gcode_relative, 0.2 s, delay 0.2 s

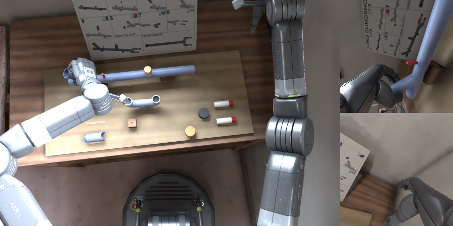R 740 -274 277, 5 -1 -100, 99 -11 5, 96, tips 15 -12 123, 21 106 124, 4 106 125, -13 107 122, -28 104 102. L 596 309 127, 12 68 -72, -99 7 -9, 27, tips 14 -25 124, 23 -66 125, 6 -66 125, -10 -43 56, -22 -42 51. Base. Camera 267 -2 1019, 21 -1 -98, -2 -100 1

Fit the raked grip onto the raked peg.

T2 G91 G1 X-0.2 Y1.1 Z2.4 A0.0 B0.0 C0.0 S11.6
T2 M100 (thumb) 0.6 -1.5 -0.1
